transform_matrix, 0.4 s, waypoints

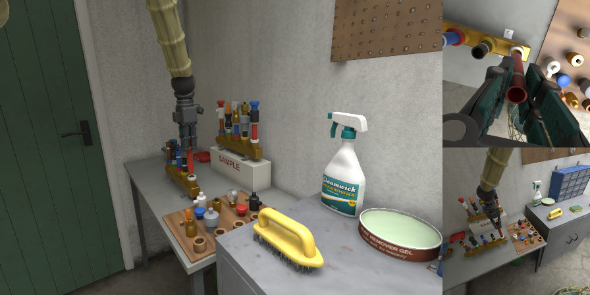R 790 -186 222, 0 0 -100, -68 -73 0, 18. Camera 15 -543 449, 92 27 -28, 27 -96 -4
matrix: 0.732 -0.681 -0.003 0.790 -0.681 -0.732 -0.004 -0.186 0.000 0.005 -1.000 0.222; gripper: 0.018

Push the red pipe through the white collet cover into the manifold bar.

matrix: 0.732 -0.681 -0.003 0.790 -0.681 -0.732 -0.003 -0.187 0.000 0.004 -1.000 0.200; gripper: 0.000
